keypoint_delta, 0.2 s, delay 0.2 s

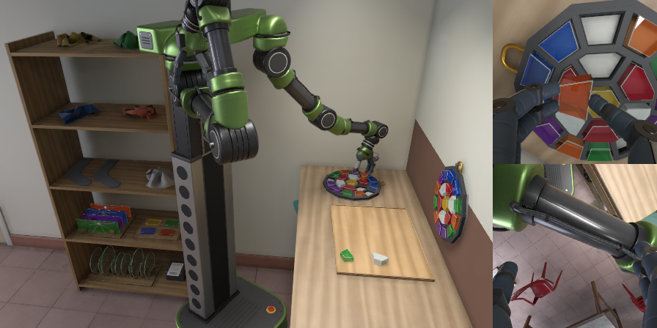R -143 289 1028, 0 100 0, 78 0 -62, 126, tips 0 -75 146, 12 74 147, -12 74 147. L 572 975 1754, 5 100 1, -90 5 -44, 30, tips 0 23 145, 12 -24 146, -12 -24 146. Base. Camera 1855, -1 46 89, 100 2 0

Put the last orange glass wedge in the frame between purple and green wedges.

R500500500 L457503560512499518493500482t500491498i500508498m500508498 B500500500
